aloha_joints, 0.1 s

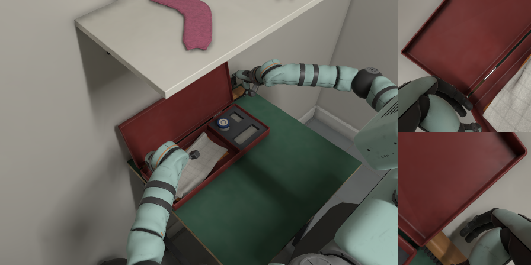R joints 73 52 -55 81 57 -69 74, 709 -225 70, 20 -2 -98, 98 -5 20, 47, tips 13 9 105, 18 69 105, 4 69 105. L joints 78 68 -62 104 79 -80 83, 603 229 99, 0 0 -100, -100 -1 0, 20, tips 13 -23 104, 18 -56 105, 3 -56 105. Torso joints 177. Base. Camera 110 470 919, 49 -40 -77, -67 -74 -4
[1.360, 1.184, -1.083, 1.815, 1.380, -1.398, 1.450, 0.25, 0.013, -0.023, 0.104, 0.018, -0.056, 0.105, 0.003, -0.056, 0.105, 1.274, 0.901, -0.964, 1.410, 0.996, -1.202, 1.291, 0.58, 0.013, 0.009, 0.105, 0.018, 0.069, 0.105, 0.004, 0.069, 0.105, 0.177, 0.000, 0.000, 0.000]

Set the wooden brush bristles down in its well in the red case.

[1.360, 1.185, -1.082, 1.818, 1.381, -1.399, 1.452, 0.25, 0.013, -0.022, 0.105, 0.018, -0.056, 0.105, 0.003, -0.055, 0.105, 1.294, 0.844, -0.967, 1.299, 0.956, -1.142, 1.247, 0.59, 0.013, 0.009, 0.105, 0.018, 0.069, 0.105, 0.004, 0.069, 0.105, 0.177, 0.000, 0.000, 0.000]
